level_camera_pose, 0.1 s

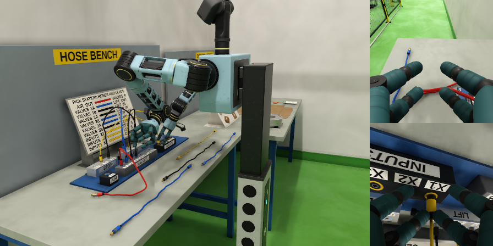R -139 497 1556, -48 88 5, -10 0 -99, 40, tips 19 -28 131, 19 29 131, -19 9 131, -19 -10 131. L -201 372 1137, -40 39 -83, -90 -1 43, 20, tips 19 18 131, 19 -18 131, -19 -18 131, -19 18 131. Base. Camera 574, -1 25 97, 100 2 0
R465624639452588505490500401040t500500500i500500500m500500500r500500500 L450593534460539417410499543020t500500500i500500500m500500500r500500500 B500500500

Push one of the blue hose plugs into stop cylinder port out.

R465624639453588505490500401040m500485493r500513495 L450593534460539417410499543021m500499500r500501500
